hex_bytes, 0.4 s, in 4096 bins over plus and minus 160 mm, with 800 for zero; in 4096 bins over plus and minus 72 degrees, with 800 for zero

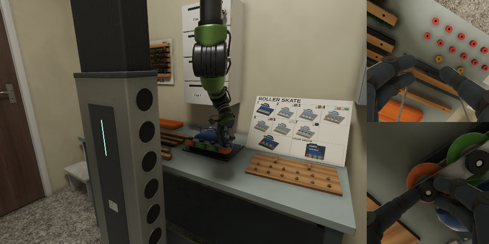R 186 341 873, 0 100 1, -44 -1 90, 15, tips 0 -17 144, 12 15 146, -12 15 146. L -422 148 1177, 0 100 0, -98 0 20, 28, tips 0 23 146, 12 -22 146, -12 -22 146. Base. Camera 426, -1 26 97, 100 3 0

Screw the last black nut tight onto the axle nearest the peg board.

80980080C801801DB5FF2800800800800800800800800800800800800800800800C6A800800800800800800800800800800800800
